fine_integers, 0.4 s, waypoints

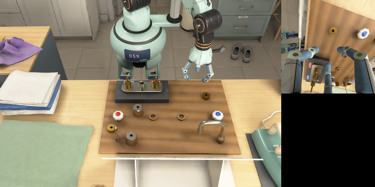R 427 265 1003, -1 -1 -100, 97 -24 0, 57, tips 0 -36 147, 31 18 146, -32 18 147. Base. Camera 1221 68 1738, -68 -3 -73, -2 100 -3
42733,26466,100251,24688,19333,-230,5652,0,-3647,14698,3082,1821,14600,-3166,1818,14698,0,0,0

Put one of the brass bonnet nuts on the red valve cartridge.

43151,31561,94740,22846,21606,-123,5683,0,-3646,14703,3186,1857,14582,-3153,1820,14704,2,2,0
